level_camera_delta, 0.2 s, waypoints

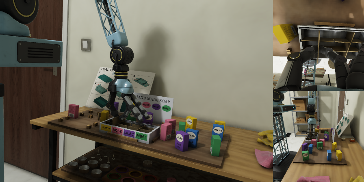R -58 289 1065, 2 100 -1, 90 -2 -44, 0, tips 0 -12 176, 30 125 157, 0 9 176, -30 122 159. Base. Camera 1155, 1 15 99, 100 -8 0

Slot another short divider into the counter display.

R499524500500500500500t500504499i500499501m500496498r500502498 B501500501
